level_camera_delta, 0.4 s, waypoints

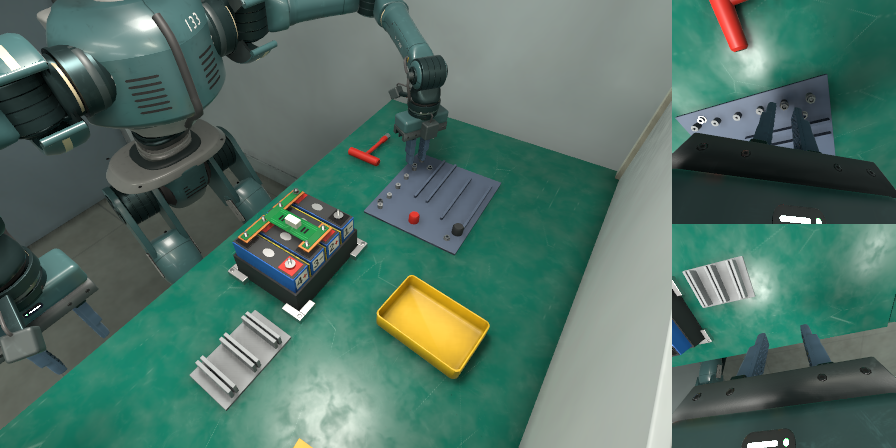R -335 434 210, 0 100 0, -59 0 -81, 46. L 169 579 749, -1 100 0, 91 1 41, 23. Base. Camera 1425, -3 73 68, 100 4 0

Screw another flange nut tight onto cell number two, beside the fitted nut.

L500516500
